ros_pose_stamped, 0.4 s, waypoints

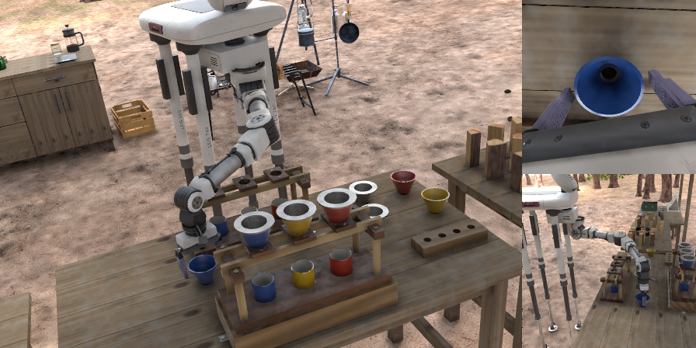R 696 -486 61, 0 0 -100, 4 -100 0, 110. Base. Camera 1988 -958 1010, -79 43 -45, 53 84 -12
pose: {position: {x: 0.6958, y: -0.4860, z: 0.0610}, orientation: {x: -1.000, y: -0.022, z: -0.002, w: 0.002}}
gripper: {position: 0.1099}
base: {forward: 0.0000, left: 0.0000, turn_left: 0.000}

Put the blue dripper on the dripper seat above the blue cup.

pose: {position: {x: 0.6958, y: -0.4860, z: 0.0561}, orientation: {x: -1.000, y: -0.023, z: -0.002, w: 0.002}}
gripper: {position: 0.0839}
base: {forward: 0.0001, left: -0.0002, turn_left: 0.000}
